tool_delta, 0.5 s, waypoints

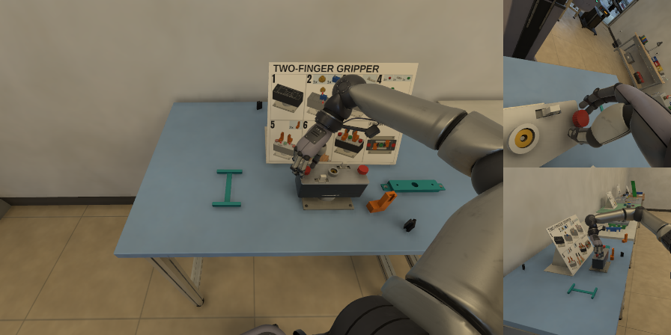R 140 427 368, 1 100 0, -81 1 -59, 31, tips 12 17 104, 20 61 105, 6 61 105, -8 34 56. Base. Head -20 49. Camera 539, 0 75 66, 100 0 0

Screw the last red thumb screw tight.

R498502500499499413489t500506500i500493500m500494500r500500500 B500500500
